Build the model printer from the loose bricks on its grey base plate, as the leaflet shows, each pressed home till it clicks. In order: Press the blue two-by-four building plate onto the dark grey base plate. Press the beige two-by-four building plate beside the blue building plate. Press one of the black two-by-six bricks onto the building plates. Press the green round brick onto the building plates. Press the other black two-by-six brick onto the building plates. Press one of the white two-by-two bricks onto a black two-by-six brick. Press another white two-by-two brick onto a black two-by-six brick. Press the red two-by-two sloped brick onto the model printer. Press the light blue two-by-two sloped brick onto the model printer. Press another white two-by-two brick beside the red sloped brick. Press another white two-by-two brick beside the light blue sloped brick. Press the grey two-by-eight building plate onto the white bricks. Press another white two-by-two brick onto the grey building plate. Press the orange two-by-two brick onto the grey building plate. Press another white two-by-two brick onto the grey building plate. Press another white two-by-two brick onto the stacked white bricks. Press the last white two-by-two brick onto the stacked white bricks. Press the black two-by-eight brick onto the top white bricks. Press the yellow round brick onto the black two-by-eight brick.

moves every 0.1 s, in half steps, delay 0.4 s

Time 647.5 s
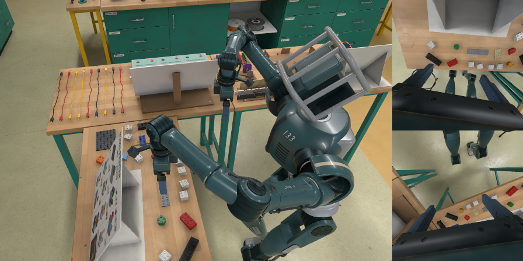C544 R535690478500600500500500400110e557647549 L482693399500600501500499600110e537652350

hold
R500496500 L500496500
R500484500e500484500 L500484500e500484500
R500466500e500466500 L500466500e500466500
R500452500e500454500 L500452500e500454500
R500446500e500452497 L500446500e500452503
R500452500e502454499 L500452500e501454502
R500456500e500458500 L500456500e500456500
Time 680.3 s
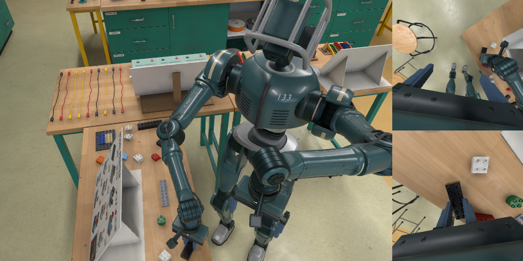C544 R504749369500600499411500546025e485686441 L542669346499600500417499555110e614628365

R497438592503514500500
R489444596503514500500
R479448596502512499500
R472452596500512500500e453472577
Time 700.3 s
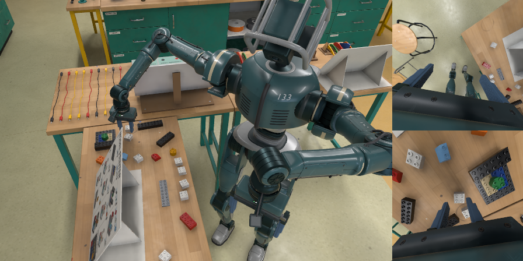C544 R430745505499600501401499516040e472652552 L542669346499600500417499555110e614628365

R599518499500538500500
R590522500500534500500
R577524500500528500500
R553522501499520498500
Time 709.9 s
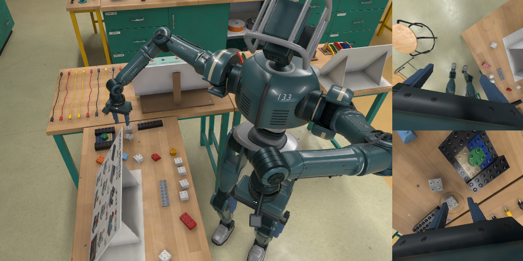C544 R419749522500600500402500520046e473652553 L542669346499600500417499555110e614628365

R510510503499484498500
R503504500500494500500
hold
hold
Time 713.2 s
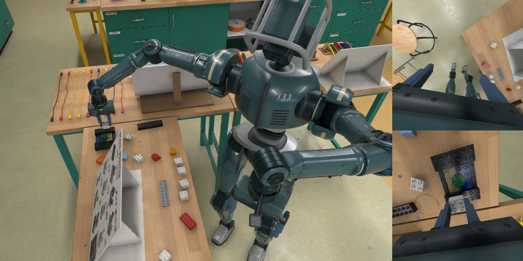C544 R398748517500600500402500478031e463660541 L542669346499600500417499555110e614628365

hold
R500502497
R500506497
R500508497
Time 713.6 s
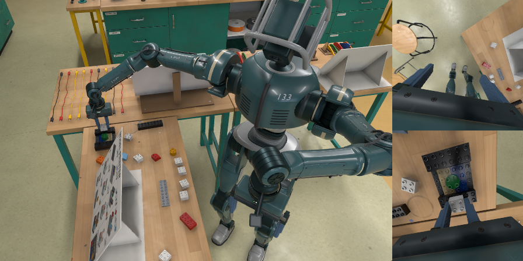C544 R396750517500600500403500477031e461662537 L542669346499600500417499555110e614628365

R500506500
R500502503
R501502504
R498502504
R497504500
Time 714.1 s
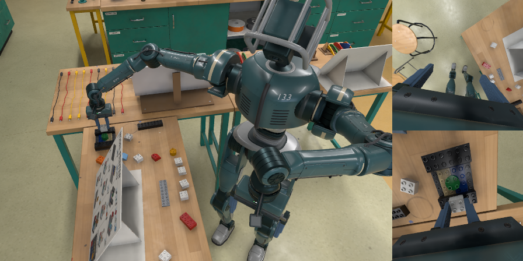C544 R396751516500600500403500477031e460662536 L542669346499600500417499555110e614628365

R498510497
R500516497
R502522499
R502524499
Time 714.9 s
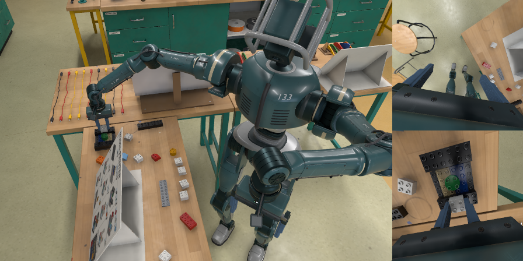C544 R396753517499600500403499478031e460663535 L543669346499600500417499555110e614628365

R502500499
hold
hold
hold
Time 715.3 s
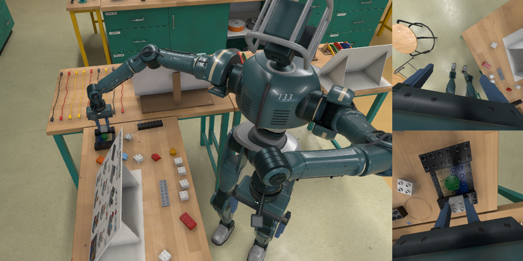C544 R396753517499600500403499478031e460663536 L543669346499600500417499555110e614628365

hold
R500500500500500500510
hold
hold
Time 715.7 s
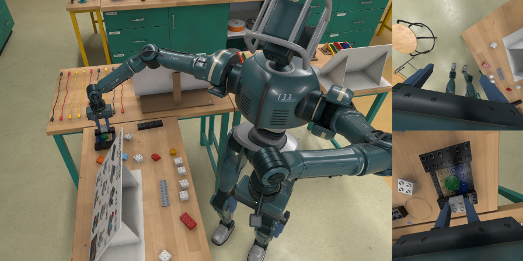C544 R396753517499600500403499477031e460663536 L543669346499600500417499555110e614628365

hold
R500496500
R500482500
R507464500500498500500
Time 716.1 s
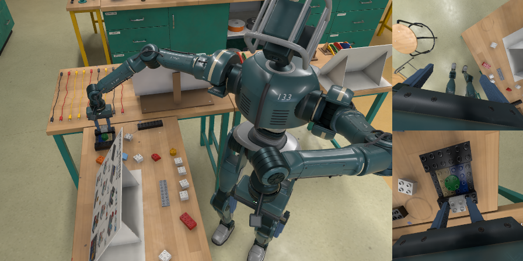C544 R396753517499600500403499477041e460663536 L542669346499600500417499555110e614628365

R539458496500490500500
R573460491500482503500
R594472475500478503500e549470569
R597484455500478503505
R595498439500478500500
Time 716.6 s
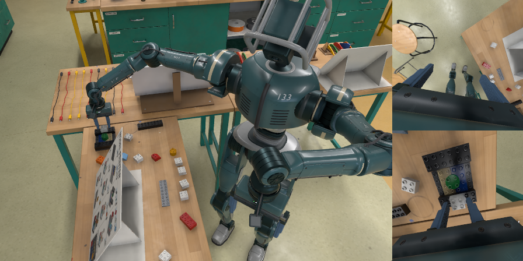C544 R396749517499600500403500477041e461661538 L542669346499600500417499555110e614628365

R591504432500476500500
R587510425498476501500
R580514420498476501500
R572522416498476501500
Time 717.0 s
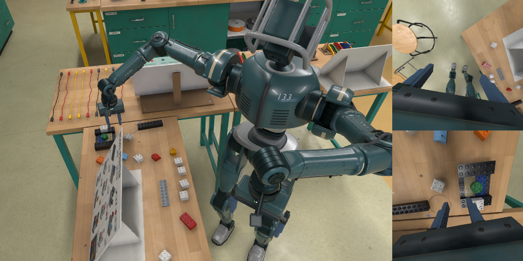C544 R414743511497600499407497463042e471655551 L543669346499600500417499555110e614628365

R564526412498478501500
R549528416498480501500
R533528423498482501500
R515524444498486501500
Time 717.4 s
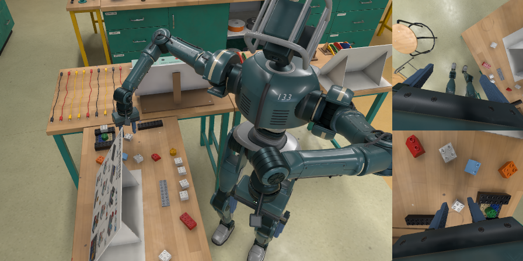C544 R432744496496600498415496448046e471653552 L543669346499600500417499555110e614628365

R504518465500492500500
R498510484500496500500
hold
R500500500
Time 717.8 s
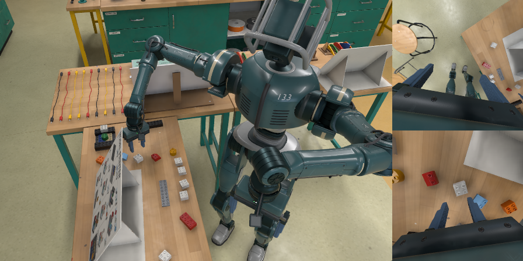C544 R443750478496600497424494436046e465658543 L542669346499600500417499555110e614628365

hold
hold
hold
R498514501
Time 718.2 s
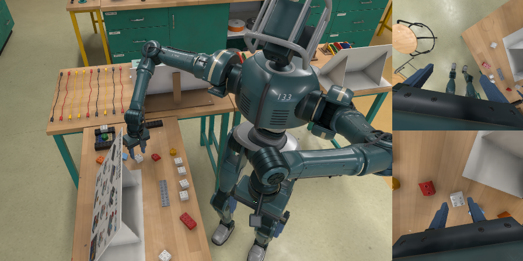C544 R444752473496600496427494432046e462661539 L542669346499600500417499555110e614628365

R497526500500498500500
R497528500
R499522498
R500514500
R500506500
R500502500
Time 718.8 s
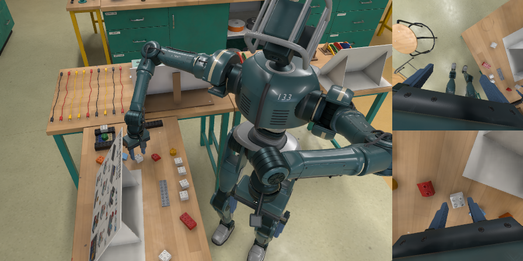C544 R443755474496600496427494432046e462661539 L543669346499600500417499555110e614628365

hold
R500500500498500501460
R500500500498500501460
R500500500500500500460
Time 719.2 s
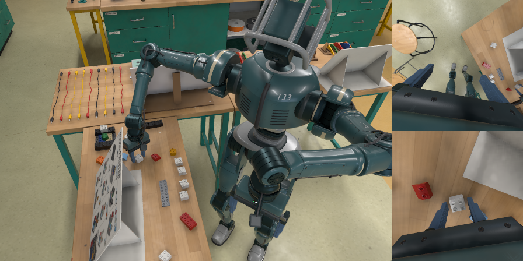C544 R443758473496600496427494432046e461662537 L542669346499600500417499555110e614628365

R500500500502500499467
hold
hold
R498492501499496498500
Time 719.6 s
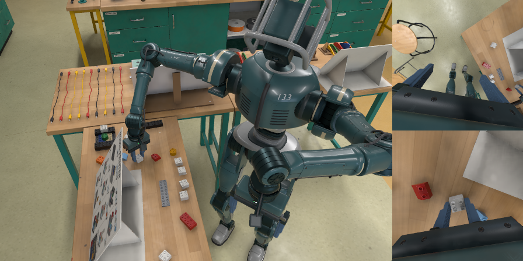C544 R443758473495600496427493432032e461662537 L542669346499600500417499555110e614628365

R495478504499490498500
R485466506500482500500
R472462513502472499500
R460464520502466499500
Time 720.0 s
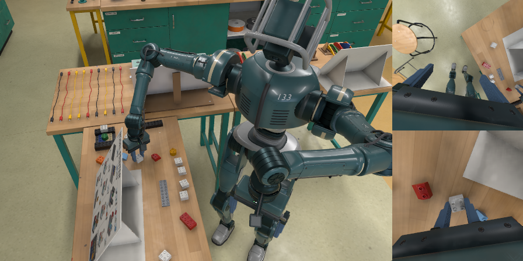C544 R443758473496600496427494432031e461662537 L542669346499600500417499555110e614628365

R452472523502464499500
R448478524502464499500
R448484527502464499500
R446488525502462499500
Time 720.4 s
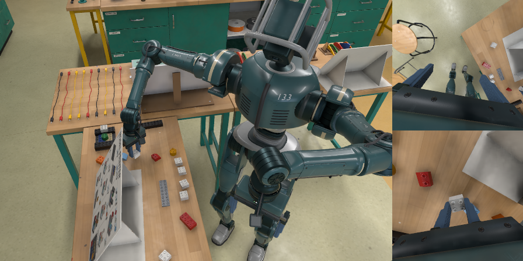C544 R439751475497600496439495421031e462660540 L543669346499600500417499555110e614628365

R446492525502462499500
R445496526502462499500
R445498526503464500500
R445502526503464500500
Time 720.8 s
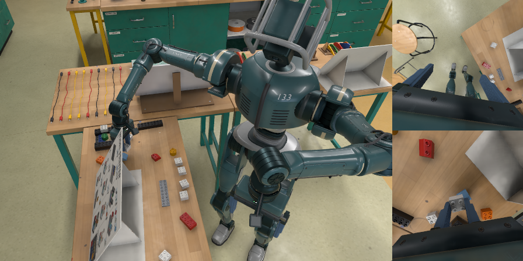C544 R428747481499600496462496408031e463659541 L542669346499600500417499555110e614628365

R445504526503462500500
R446508525503462500500
R446512525501464502500
R456514521501470502500
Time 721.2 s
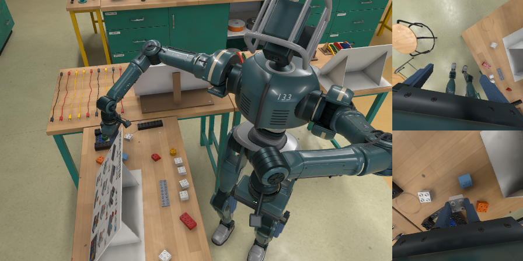C544 R415746487500600498491498400031e462660539 L542669346499600500417499555110e614628365

R469514516501478502500
R483512508500486500500
hold
hold
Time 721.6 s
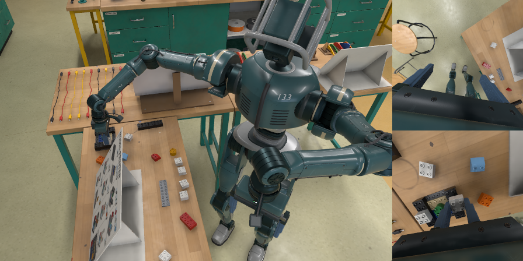C544 R405748492500600499514499401031e460663535 L542669346499600500417499555110e614628365

hold
hold
hold
R500498500
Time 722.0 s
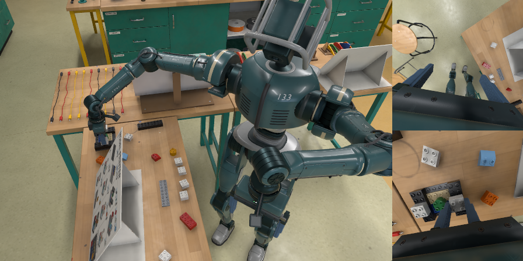C544 R402750493500600500523500403031e458664532 L542669346499600500417499555110e614628365

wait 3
R500504500500502500500
R497506500500504500500
R497506500
R500506500
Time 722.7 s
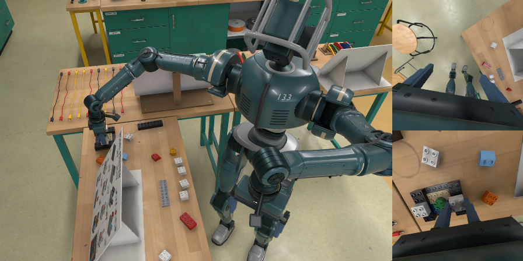C544 R402750493500600500523500403031e458664532 L542669346499600500417499555110e614628365

R499504498
hold
R500504497500500500500
R503506498
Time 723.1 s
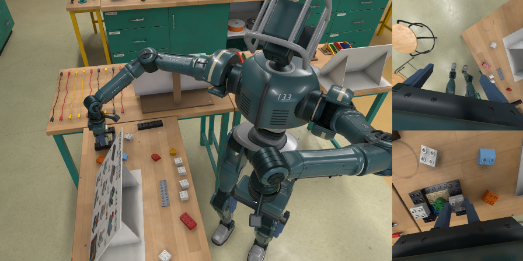C544 R401751493500600500521500402031e458665532 L542669346499600500417499555110e614628365

R503512500
R500516503
R500522503
R500528503
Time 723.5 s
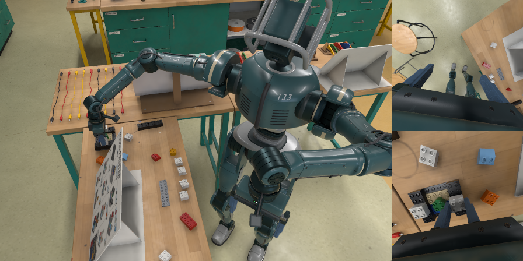C544 R401751493500600499521500402031e458665532 L542669346499600500417499555110e614628365

hold
hold
R500510500
R501500502
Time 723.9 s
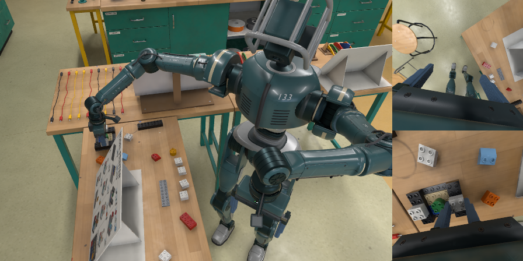C544 R401752493499600499521499402031e458665531 L543669346499600500417499555110e614628365

R501498502
hold
R500498500
hold
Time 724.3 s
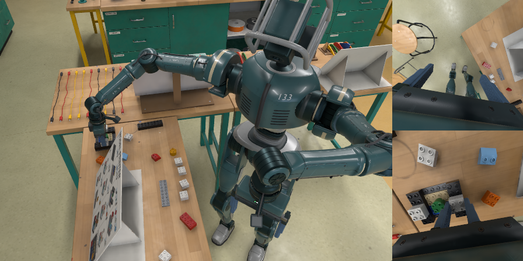C544 R401752493499600499521499402031e458665531 L543669346499600500417499555110e614628365

hold
hold
R500500500500500500510
hold
R500500500
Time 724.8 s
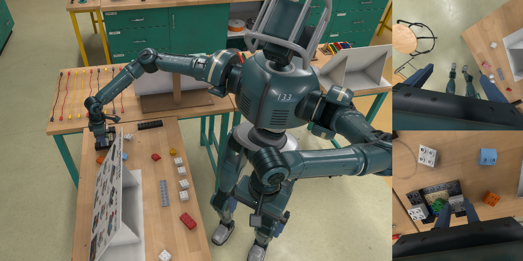C544 R401752493500600500521500402031e458665531 L542669346499600500417499555110e614628365

hold
R500490500
R500474500
R518462494500496500500
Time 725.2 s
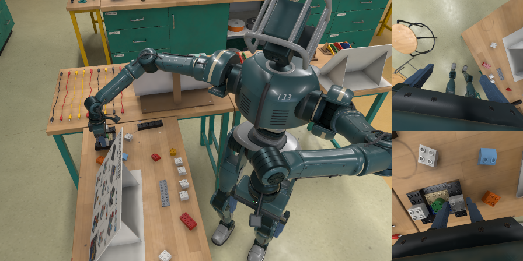C544 R401752493500600499521499402041e458665531 L542669346499600500417499555110e614628365

R552458486500488500500
R582466479501480502500
R596478475501476502500
R604492472502476499505
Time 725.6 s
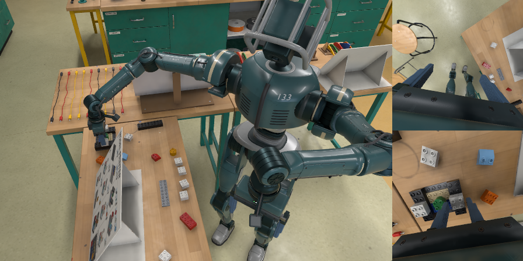C544 R401748493500600499521499402041e458664532 L542669346499600500417499555110e614628365

R604502472502476499500
R604508472500476500500
R604512472499476498500
R604516472500478497500
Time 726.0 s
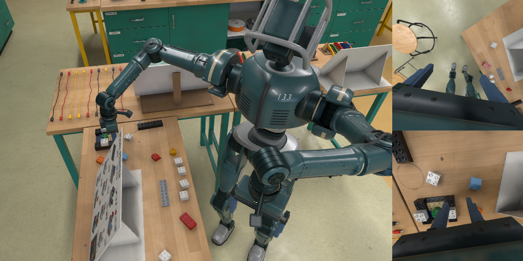C544 R419742488499600500535500406041e463659541 L543669346499600500417499555110e614628365

R603522471502478499500
R594526472502478499500
R582528476500480500500
R562528483500484500500
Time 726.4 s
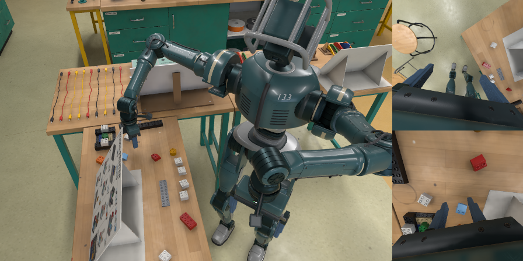C544 R441744482499600499550500414046e466656545 L543669346499600500417499555110e614628365

R540524490500490500500
R521516494499494498500
hold
hold
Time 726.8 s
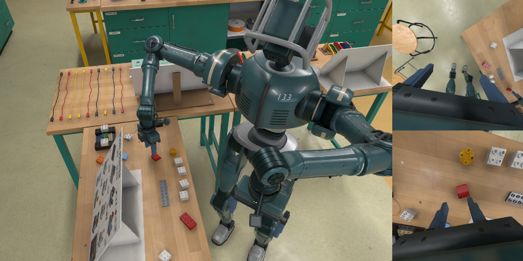C544 R461750477499600500564500423046e464658542 L542669346499600500417499555110e614628365

hold
hold
hold
R497500500
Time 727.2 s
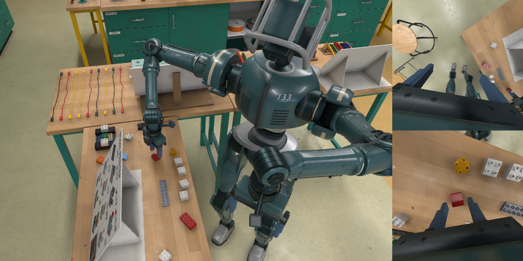C544 R464752476500600499566500425046e463659541 L542669346499600500417499555110e614628365

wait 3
R499516498
R497530500
R497532500503500500500
R499524498
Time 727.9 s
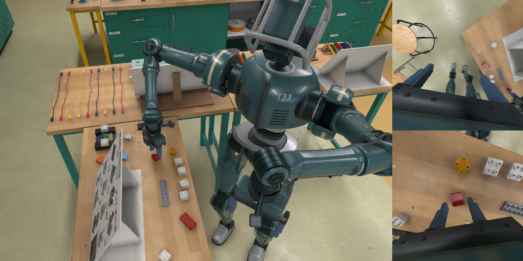C544 R464752476500600499566499425046e463659542 L542669346499600500417499555110e614628365

R500516500
R500508500
hold
R500500500
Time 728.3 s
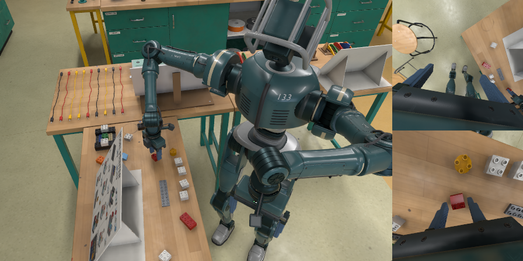C544 R463756476500600500566500425046e462661539 L542669346499600500417499555110e614628365

R500500500500500500460
R500500500500500500460
R500500500500500500460
R500500500500500500466
